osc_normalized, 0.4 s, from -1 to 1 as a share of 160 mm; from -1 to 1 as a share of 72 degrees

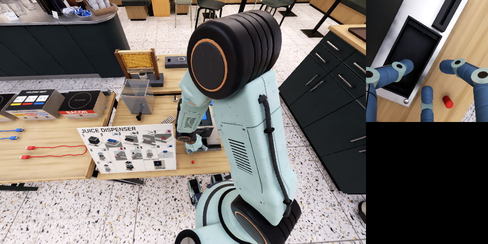R 255 67 53, -3 -33 -94, -99 13 -2, 41, tips 0 -29 147, 24 14 146, -24 14 147. Base. Camera 41 198 739, 50 -10 -86, -19 -98 0

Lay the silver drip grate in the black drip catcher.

[0.042, 0.116, 0.536, 0.121, -0.069, -0.006, -0.91, 0.000, -0.219, 0.003, 0.197, 0.109, 0.003, -0.196, 0.109, 0.003, 0.000, 0.000, 0.000]
